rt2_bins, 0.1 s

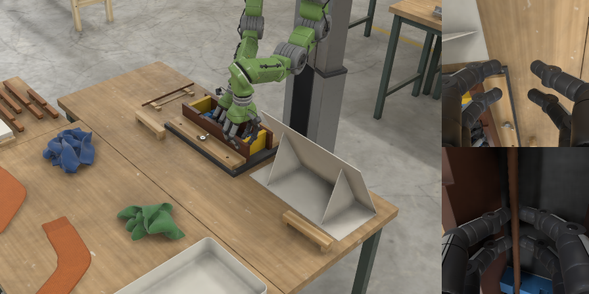R 362 97 48, 37 10 -93, -89 -24 -38, 5, tips 19 -11 147, 18 11 147, -18 11 146, -18 -11 146. L 444 406 220, 0 0 -100, 99 11 0, 30, tips 19 23 146, 18 -23 146, -18 -23 147, -18 23 146. Base. Camera 1127 1676 1273, -35 -72 -60, -90 43 1

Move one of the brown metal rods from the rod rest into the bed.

0 128 128 128 128 128 128 241 128 127 128 128 129 128 128 128 128 128 128 128 128 128 128 128 128 128 193 128 128 128 128 128 128 128 128 128 128 128 128 128 128 128
